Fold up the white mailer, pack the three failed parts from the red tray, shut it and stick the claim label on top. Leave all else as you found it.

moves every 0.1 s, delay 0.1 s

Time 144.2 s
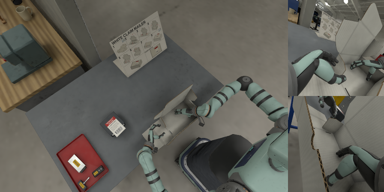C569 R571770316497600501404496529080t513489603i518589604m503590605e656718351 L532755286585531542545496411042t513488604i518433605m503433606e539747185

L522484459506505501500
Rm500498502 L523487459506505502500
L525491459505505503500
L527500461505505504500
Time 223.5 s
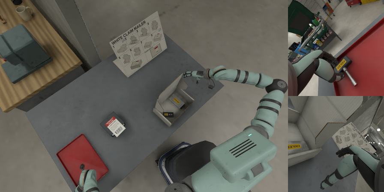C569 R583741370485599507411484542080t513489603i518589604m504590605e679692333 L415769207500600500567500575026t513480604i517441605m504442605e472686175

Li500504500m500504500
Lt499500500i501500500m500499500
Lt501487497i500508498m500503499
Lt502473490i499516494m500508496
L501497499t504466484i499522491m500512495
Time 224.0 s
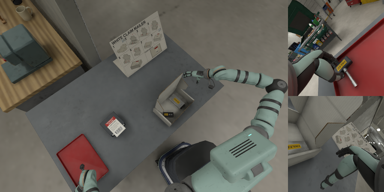C569 R583741370485599507411484542080t513489603i518589604m504590605e679692333 L415769207500600500567500575023t513479604i518443605m504443605e472686175

L501492499
L501485499t504467485i499523491m500513495
L501475500
L501468500
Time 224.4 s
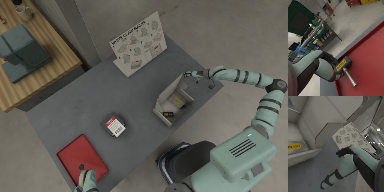C569 R583741370485599507411484542080t513489603i518589604m504590605e679692333 L415766207500600500567500575020t513476604i516444605m503444605e473684175

L501478499
L501491499
hold
hold
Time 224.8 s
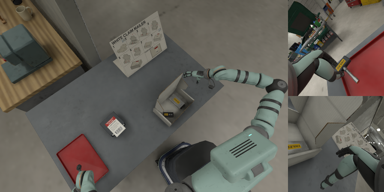C569 R583741370485599507411484542080t513489603i518589604m504590605e679692333 L415757207500600500567500575019t515477604i513444605m502446604e475680173

L514497517499502497500t501467484i504523490m501510496
L529494534498505494500
L534493539497506493500
L536492538497506493500
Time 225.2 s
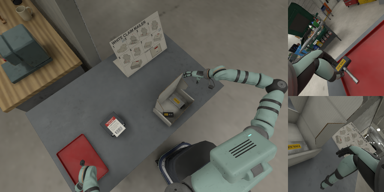C569 R583741370485599507411484542080t513489603i518589604m504590605e679692333 L421757215504600499569498572019t514477604i513444605m502446604e474682175

L538491536497506494500
L539491534498505494500t500467484
L541491531498505494500e492507519
L541491529497506494500e492505522
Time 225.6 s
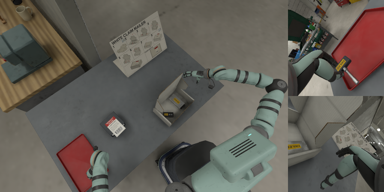C569 R583741370485599507411484542080t513489603i518589604m504590605e679692333 L437753231513599494575494566019t514477604i514444605m502446604e471686180

L535492523498505495500e495496521
L529493516499504496500e498486520
L526493513499503497500e501477521
L527493513499503497500e503470525
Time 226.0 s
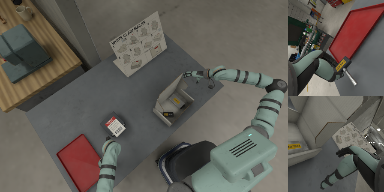C569 R583742370485599507411484542080t513489603i518589604m504590605e679692333 L453751241519598489579491560019t512477604i514444605m502445605e469684188

L533491515498504497500e505467530
L539488516498505497500e509462535
L544488516498506497500e514460539
L546488516498507498500e518461541
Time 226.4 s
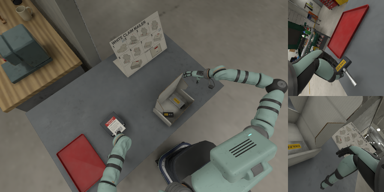C569 R583741370485599507411484542080t513489603i518589604m504590605e679692333 L467748248522597486583489555020t512477604i514444605m502445605e471669200

L548488516499507498500e523464542
L549488515499507498500t501467484e527466541
L550489515499508498500e529470540
L550489515500509498500e533474539
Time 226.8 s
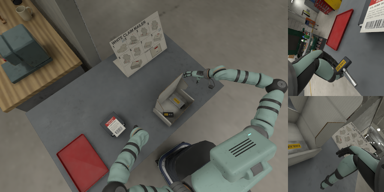C569 R583742371485599507411484542080t513489603i518589604m504590605e679692333 L488743255522596482588489546020t511477604i514445604m502445605e481652218

L550491515501510499500e536477537
L550492517501510499500e538482536
L550493520502511499500e539486534
L548494523503513500500t507467485m501513495
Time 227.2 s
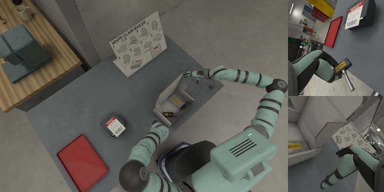C569 R584741370485599507411484542080t513489603i518589604m504590605e679692333 L509739262519596479594489533020t507477603i514445604m502444605e497641234

L546496526503514500500
L544499529504515500500
L540501534505516500500
L535503538506517501500
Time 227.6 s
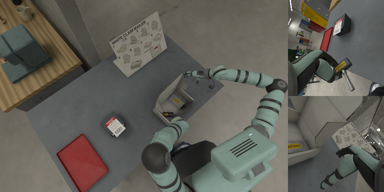C569 R584742371485599507411484542080t513489603i518589604m504590605e679692333 L529738274512597480599490513020t507477603i514445604m502444605e515638247

L530506541507518501500
L526508544507518500500t508467485i503522491
L520509546507517500500e509522524
L516510547507517500500e504525523
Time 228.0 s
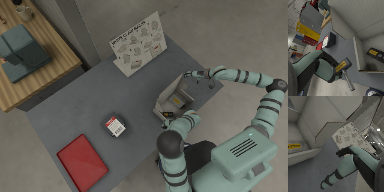C569 R584742371485599507411484542080t513489603i518589604m504590605e679692333 L542741293505599486599493486020t508477604i516445604m502444605e526643258

L513511547507517500500i497519493
L510512548507516500500t508466484i496518493
L507512549507516500500
L505514546506515500500i499521491
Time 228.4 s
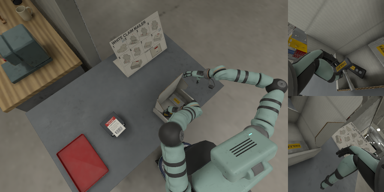C569 R584742371485599507411484542080t513489603i518589604m504590605e679692333 L547746315500600494593497462020t509477604i518445605m503444605e529653267

L503525529505509499500
L502537509503504499500
L502536500
L502529498i502522491
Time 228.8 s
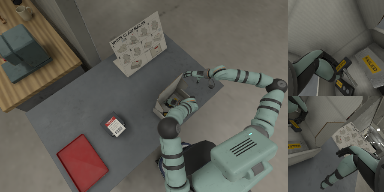C569 R584742371485599507411484542080t513489603i518589604m504590605e679692333 L548757329499600499586500450020t512477604i514445605m502445605e529666274

L501521498
L501514498
L500508498i504523490m502510496
L500504499t502472489i504519493m501508497
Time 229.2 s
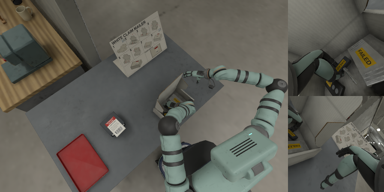C569 R584742371485599507411484542080t513489603i518589604m504590605e679692333 L548768328500600499586500449019t513477604i513445605m502446604e530673277

Lt500488497i500507498m500503499
Lt501500500i494500500m499501500
Lt501501500i496499500m499500500
Lt501501500i498498500m500499500
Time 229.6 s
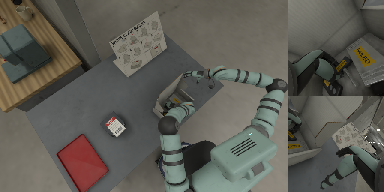C569 R584742371485599507411484542080t513489603i518589604m504590605e679692333 L548769328500600500586500449022t513479604i515444605m502445605e530674278

Lt500501499i499498499m500498499
Lt500505499i499495499m500495499
Lt500507500i501493500m501493500
Lt500505501i503495501
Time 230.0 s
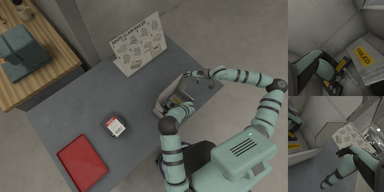C569 R584742371485599507411484542080t513489603i518589604m504590605e679692333 L548769328500600500586500449027t513481604i513441604m502442604e530674278

Lt500502501m501496501
Li503499500
L499493498t500499500
L499486498i502500500
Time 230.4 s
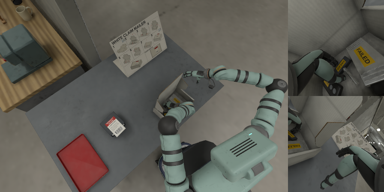C569 R584742371485599507411484542080t513489603i518589604m504590605e679692333 L548769328500600500586500449038t513486605i516436605m503436605e530674278

L500476499
L500466499
L500459499
L500458499
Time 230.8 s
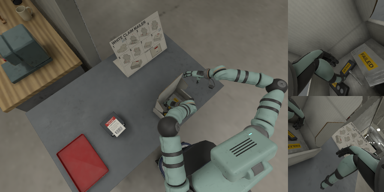C569 R584742371485599507411484542080t513489603i518589604m504590605e679692333 L548759328500600500586500449037t513486605i518436605m503436605e529667275

L499472498
L500489498
L500498499
hold
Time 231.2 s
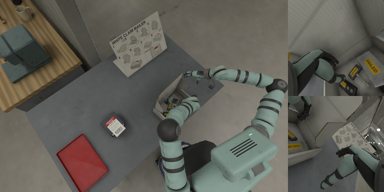C569 R584741370485599507411484542080t513489603i518589604m504590605e679692333 L548747328500600500586500449037t513486605i518436605m503436605e528660271

hold
hold
L499498498
hold
L499499498
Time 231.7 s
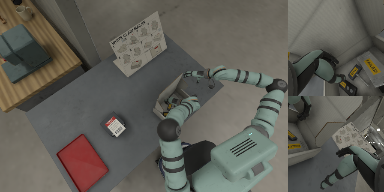C569 R584742371485599507411484542080t513489603i518589604m504590605e679692333 L548748328500600500586500449037t513486605i518436605m503436605e528660271

hold
hold
R497498513 L501484492500504495500t500502500i500498500m501498500
R494498528 L502469485501508491500t500508500i500492500m501492500
R491498533 L501465483501509489500t500513500i500487500m500487500
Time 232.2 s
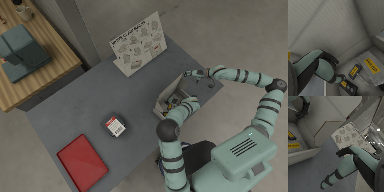C569 R583742373485599506411484542080t513489603i518589604m504590605e678693333 L548745327503600500585498447038t513486605i518436605m503435605e525658269

R492498530 L501465484500509489500t500516500i500484500m500484500
R496498518 L502465484500509489500t500517499i500483499m500483500
L503464484500510489500t500513499m500487500
L502464483500510490500
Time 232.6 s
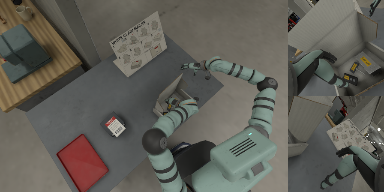C569 R580742386485599506411484542080t513489603i518589604m504590605e671697337 L550730321519598500575485436074t513504605i518416605m503417606e512650258

L502467484500509490500
L501479490500505493500
hold
R500499500 L500498499
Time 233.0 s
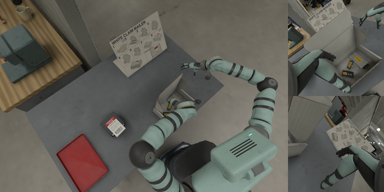C569 R580741386485599507411484542080t513489603i518589604m504590605e671697337 L551718315531595498565477427081t513510603i518411604m503410606e502647248

hold
hold
hold
R499497497
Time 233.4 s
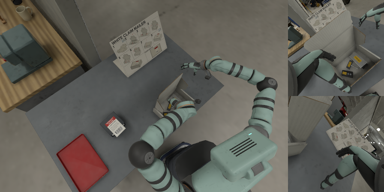C569 R581742386485599507411484542080t513489603i518589604m504590605e671697337 L551718315532595497564476427081t513511603i518411604m503410606e501648248

R498497497
R498497498
hold
hold
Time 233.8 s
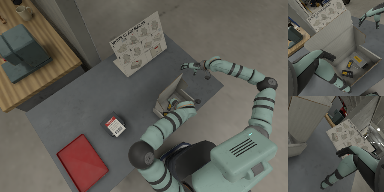C569 R580741386485599507411484542080t513489603i518589604m504590605e671697337 L551718315532595497564476427081t513511603i518411604m503410606e501648248

B500499501
B498494508
B493484522
B489472537
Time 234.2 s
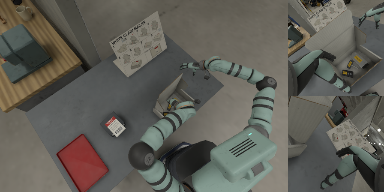C569 R578741385485599506410484540080t513489603i518589604m504590605e671697338 L550718314532595498566476429081t513511603i518411604m503410606e502647248

L505497499 B486462550
B484455560
B482450566
B482449568
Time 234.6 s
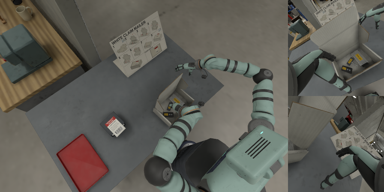C569 R570741383484599504405483525080t513489603i518589604m504590605e669696351 L555717309532595503577476440081t513511603i518411604m503410606e515647236

B483450567
B484454561
B486462552
B489471539
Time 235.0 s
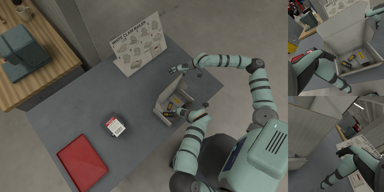C569 R560741380483599500402484506080t513489603i518589604m504590605e663697368 L559718304531595509587476457081t513511603i518411604m503410606e535648224

B492482524
B497493510
hold
hold
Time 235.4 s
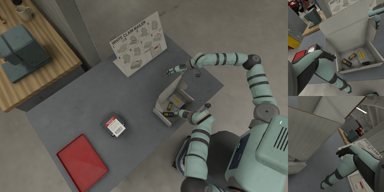C569 R557741378484599500401484500080t513489603i518589604m504590605e659697374 L561718302530595511589476462081t513511603i518411604m503410606e544648220

hold
L504498500500501501500
hold
hold
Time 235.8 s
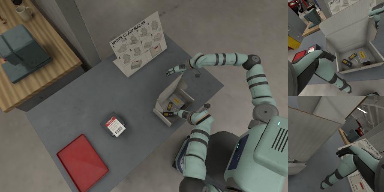C569 R556741378484599500401484500080t513489603i518589604m504590605e659697374 L561718302530595511589477461081t513511603i518411604m503410606e544647221

hold
hold
hold
R505498495496505501500 L494485511503501496500
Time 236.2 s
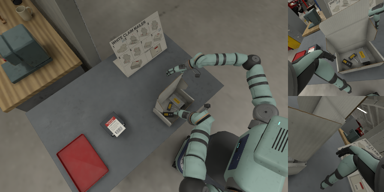C569 R556741378484599500401484500080t513489603i518589604m504590605e659697374 L560718302530595511589477461081t513511603i518411604m503410606e544648221

R510499491491511502500 L488471524506502492500
R512500489489513502500 L486465526506503491500
R513500490489512502500 L486464525505505492500
R514501491489512502500 L486463524504507493500
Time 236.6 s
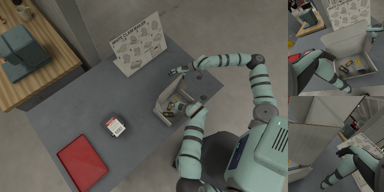C569 R560742375480597490403482518080t513489603i518589604m504590605e664695374 L556706312541590516584470456081t513511603i518411604m503410606e542650221

R515502491489512501500 L486464525504508493500
R515501490489512501500 L486467529504509493500
R515501489489512502500 L485472532504510494500
R515502487489512502500 L484482536505510495500
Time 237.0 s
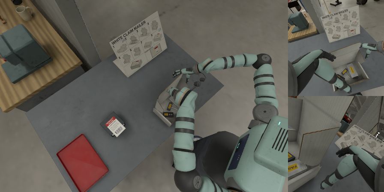C569 R567743371475594478409485538080t513489603i518589604m504590605e671693373 L549691325552584513574463444081t513511603i518411604m503410606e542655229

R514503486488512502500 L484494536505509495500e513532545
R513503485488512502500 L491517521501505494500e506530532
R513503483489512502500 L498534505497501494500e496524512
R511503480489512501500 L501524497498500497500
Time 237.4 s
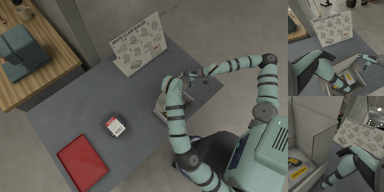C569 R572744365466588467418490557080t513489603i518589604m504590605e678691371 L544693337561579509564458435081t513511603i518411604m503410606e546666245

R510503477488511501500
R508503475488511502500
R506503475489511502500
R504502484493507501500 L501499499
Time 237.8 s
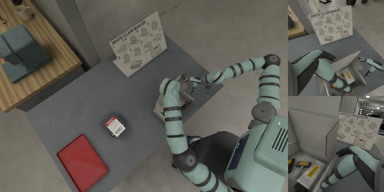C569 R576746355458581459430500571080t513489603i518589604m504590605e681691370 L544697337562578508563456436081t513511603i518411604m503410606e544669245

R501500493
hold
hold
hold
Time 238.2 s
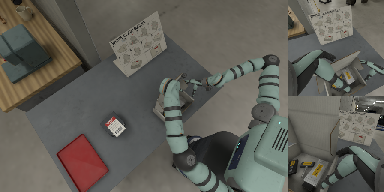C569 R576747352455579457433502574080t513489603i518589604m504590605e681692371 L544697337562578508563456436081t513511603i518411604m503410606e544669245

R501498499
R501499500
hold
R501499499
hold
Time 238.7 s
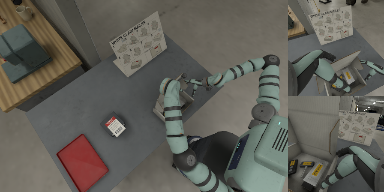C569 R577747352456579457433502574080t513489603i518589604m504590605e682692370 L544697337562578508563456436081t513511603i518411604m503410606e544669245

hold
R500505498
R499512498 L501498498
R499511498
R500508498 L501499498
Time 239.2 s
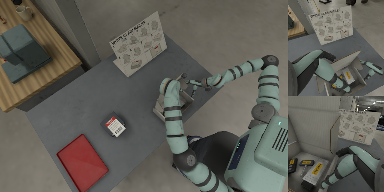C569 R576750352456579457433502574080t513489603i518589604m504590605e681694371 L544697337562578508563456436081t513511603i518411604m503410606e544669245

R500505498 L503501495
R499504497 L507502490499500500500
L519503479497500500500
Ri499500500 L530506468495501499500
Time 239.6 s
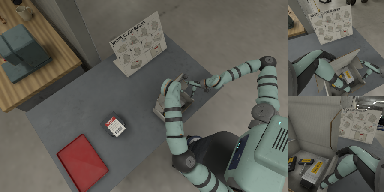C569 R576753352455579457433502574080t514488603i519589604m504590605e680696371 L546698335562578508563456436081t513511603i518411604m503410606e543669243

R499502497501501500500 L533511465493502498500
Rt497502500 L531517467491503497500m500501500
Ri498499500 L527525472489504496500
Rt497503501 L523532477489504496500m499502500
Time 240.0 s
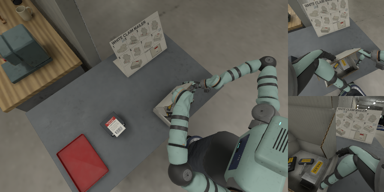C569 R576753352455579457433502574080t514488603i518590604m504590605e680697371 L560704321564577499561449439081t513511603i518411604m504409605e537666233

L517541484490504498500
Rt496505501i500501500 L510543491492504500500m498504501e499514510
R501500499t496506501i501501500 L505534495496504503500e499512507
Rt496506502 L503524497501503506500e499507503
